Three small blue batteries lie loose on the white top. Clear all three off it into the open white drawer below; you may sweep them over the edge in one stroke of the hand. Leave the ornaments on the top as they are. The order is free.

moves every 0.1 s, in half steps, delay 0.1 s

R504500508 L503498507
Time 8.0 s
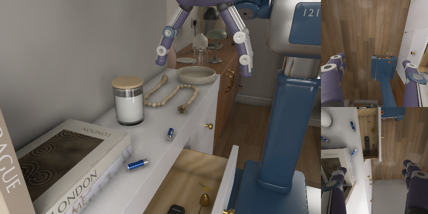C526 R517530356500600500591500459126t500425646i512574647m488574647e552461434 L620539311500600500409500541126t500575645i512426647m488426647e654462387

R500504507498516499500
R495516508498542499500
R488528511497570498500
R482538512498592496500
R478544515495602497500
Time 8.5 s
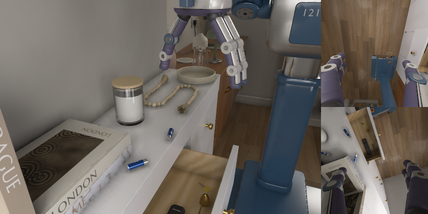C526 R514535357501600498564498423126t500425646i512574647m488574647e549461435 L620539310500600500409500541126t500575645i512426647m488426647e654462387

R478548515494608498500
R480546516494608498500
R481546514494608498500
R481546514494608501500
R481546514495608504500
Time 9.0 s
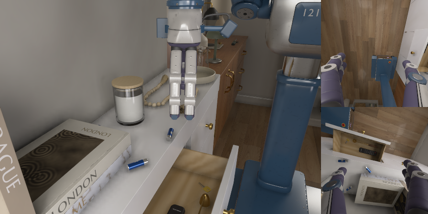C526 R508548359498600493471493405126t500425646i512574647m488574647e545462436 L620539310500600500409500541126t500575645i512426647m488426647e654462387

R480546513495608504500
R481546511495608504500
R482544512495606504500
R481546514497606505500
R481546514498608506500
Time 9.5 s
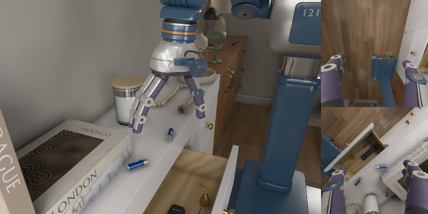C526 R503559361490599496408489461126t500425646i512574647m488574647e544465434 L620539310500600500409500541126t500575645i512426647m488426647e654462387

R481546511498610506500
R481544511500608507500
R480546513501608506500
R485542516502592504500
R491534518503562502500
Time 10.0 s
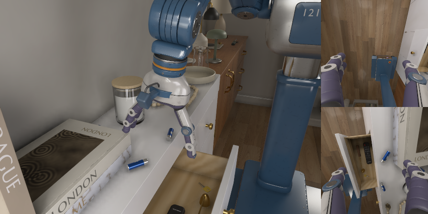C526 R497573363487599510421484559126t500425646i512574647m488574647e540480427 L620539310500600500409500541126t500575645i512426647m488426647e654462387

R497520515503534502500
R501506513502514501500
hold
hold
hold
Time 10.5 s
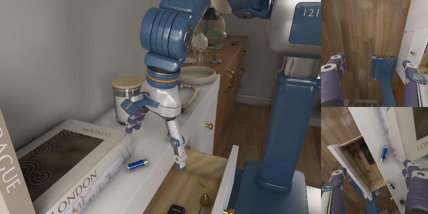C526 R495575363488599512431483571126t500425646i512574647m488574647e539483426 L620539310500600500409500541126t500575645i512426647m488426647e654462387

hold
R507504514
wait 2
R506510516
R505546515
R503584517
R505592515503500499500
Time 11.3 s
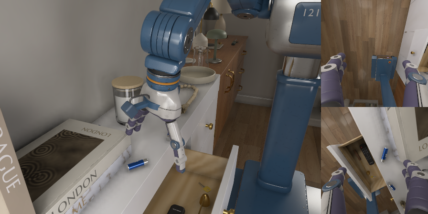C526 R496581364488598513431483570126t500425646i512574647m488574647e538488424 L620539311500600500409500541126t500575645i512426647m488426647e654462387

R506576513
R508550513
R514524512501498498500
R529506503497498493500
R544496491492496487500
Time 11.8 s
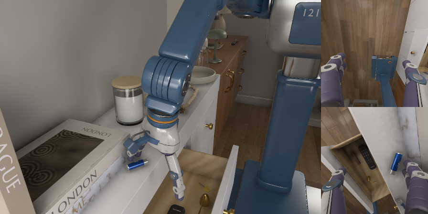C526 R496595362489599513430483570126t500425646i512574647m488574647e538496422 L620539310500600500409500541126t500575645i512426647m488426647e654462387

R552492486488490485500
R557492490490484486500
R559492491488480485500
R556488491489478483500
R545478496495486489500
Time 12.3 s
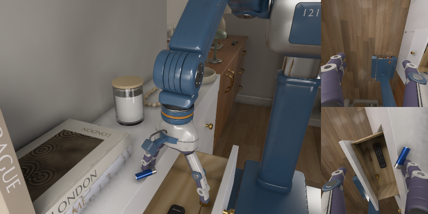C526 R508591354500600500421500561126t500425646i512574647m488574647e542490422 L620539310500600500409500541126t500575645i512426647m488426647e654462387

R533462500499494494500
R516436513501496496500
R494414527502492494500
R468408553501486491500
R446420579502482489500
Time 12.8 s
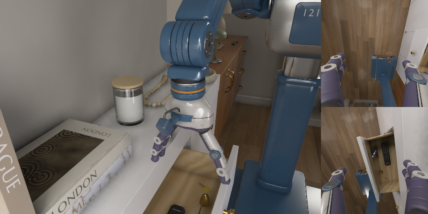C526 R511575353505600497416506554126t500425646i512574647m488574647e541478427 L620539310500600501409500541126t500575645i512426647m488426647e654462387

R428446599503482488500
R419472605503482488500
R414488606503482488500
R410494608502482489500
R411500609504482491500
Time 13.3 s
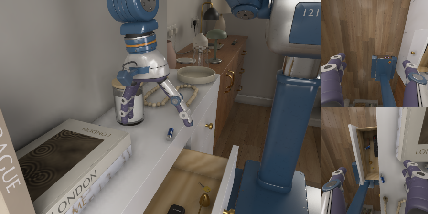C526 R491564377517599499409516539126t500425646i512574647m488574647e524472445 L620539310500600501409500541126t500575645i512426647m488426647e654462387

R412502612505482492500
R413508610505482492500
R415512607505482492500
R430516593504486493500
R452514566504492498500
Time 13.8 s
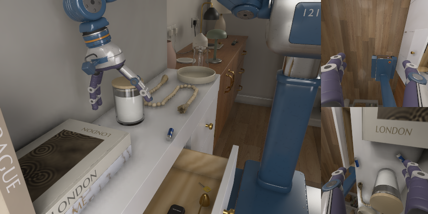C526 R469566403526597505406524523126t500425646i512574647m488574647e510481458 L620539310500600500409500541126t500575645i512426647m488426647e654462387

R477508542
hold
R504496512
R503496509
hold
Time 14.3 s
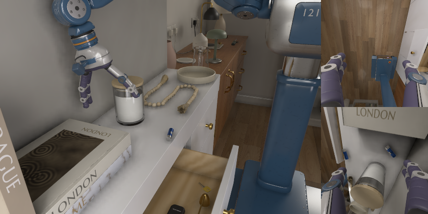C526 R464568409526596506405524521126t500425646i512574647m488574647e509484459 L620539310500600500409500541126t500575645i512426647m488426647e654462387

hold
R503542509502498511500
R504584508505494522500
R504594508
R503574509502498508500
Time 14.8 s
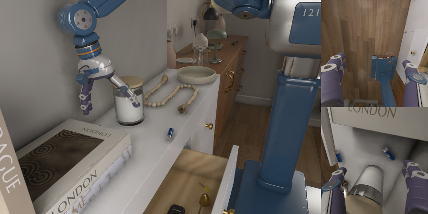C526 R464577409519598509403517519126t500425646i512574647m488574647e509485457 L620539311500600500409500541126t500575645i512426647m488426647e654462387

R503544509501500503500
R512518508
R539502499499498502500
R566496491499494502500
R580494488500492500500
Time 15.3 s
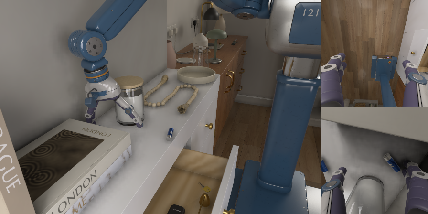C526 R469589407515598509402514516126t500425646i512574647m488574647e510485454 L619539310500600500409500541126t500575645i512426647m488426647e654462387

R580496488500488500500
R579498485500486500500
R577498481500486500500
R575496477500484500500
R573496476500484500500
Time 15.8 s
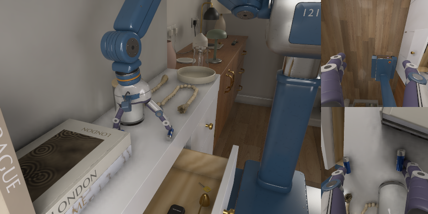C526 R489589401514598511401513504126t500425646i512574647m488574647e518477449 L620539310500600500409500541126t500575645i512426647m488426647e654462387

R576498483500484500500
R577498493500486500500
R579496507498486499500
R581496519499486497500
R578498527500484500500
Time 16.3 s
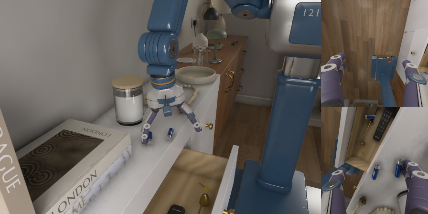C526 R507589397512598513401513491126t500425646i512574647m488574647e527471444 L620539310500600500409500541126t500575645i512426647m488426647e654462387

R578498530500486500500
R578498527501490498500
R577496524501494498500
R560482518
R539460514
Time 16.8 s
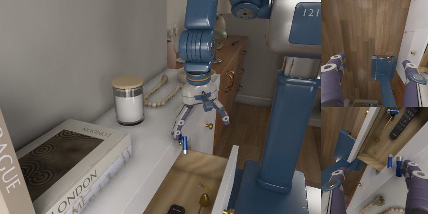C526 R530589403510598515403513479126t500425646i512574647m488574647e542461440 L620539310500600500409500541126t500575645i512426647m488426647e654462387

R521430509
R512408508
R506402506
R502408504
R499446504
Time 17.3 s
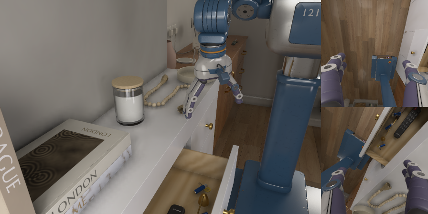C526 R534568405510598514403513479126t500425646i512574647m488574647e550448452 L620539310500600500409500541126t500575645i512426647m488426647e654462387

R499480502
R499498502
R501500503500500500500
hold
hold
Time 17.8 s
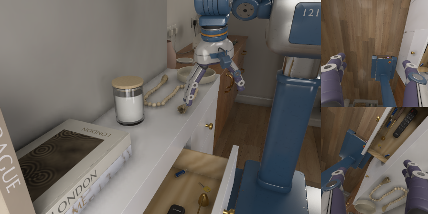C526 R534564404511598514403514479126t500425646i512574647m488574647e550447453 L620539310500600501409500541126t500575645i512426647m488426647e654462387

R499498504
hold
hold
R490490479
R479480452
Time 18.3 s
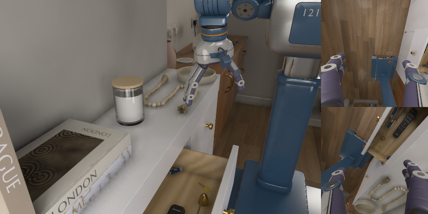C526 R534564404511598514403514479126t500425646i512574647m488574647e550447452 L620539310500600500409500541126t500575645i512426647m488426647e654462387

R466474428
R457470412
R454468405
R456466407
R456466407
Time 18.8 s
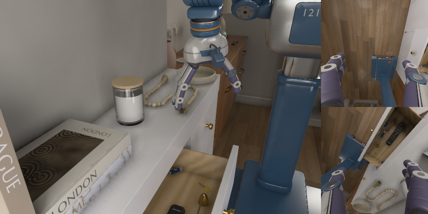C526 R523557382511598515403514479126t500425646i512574647m488574647e548457440 L620539310500600500409500541126t500575645i512426647m488426647e654462387

R457466412
R467474430
R480488458501500498500
R494498484
R502500504500500500500
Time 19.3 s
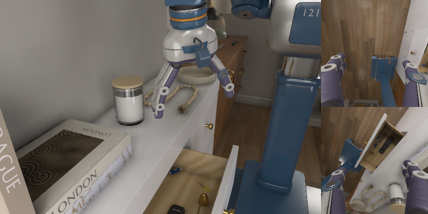C526 R514551363512598516403515480126t500425646i512574647m488574647e544473429 L620539310500600500409500541126t500575645i512426647m488426647e654462387

hold
hold
hold
hold
hold
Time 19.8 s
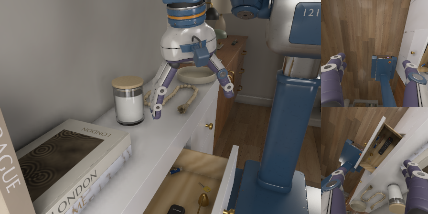C526 R514550362511598515403514479126t500425646i512574647m488574647e544473429 L620539310500600500409500541126t500575645i512426647m488426647e654462387

R506506516
hold
R508508517
hold
hold
